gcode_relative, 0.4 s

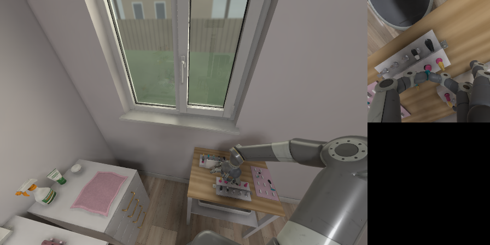R 517 59 74, 1 2 -100, 41 91 2, 3, tips 0 -16 158, 30 104 172, 0 10 160, -30 104 172. Base. Camera 22 187 891, 74 28 -62, 35 -94 0

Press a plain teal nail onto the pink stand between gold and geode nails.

G91 G1 X0.3 Y-0.3 Z-7.8 A0.0 B0.0 C0.0 S0.0
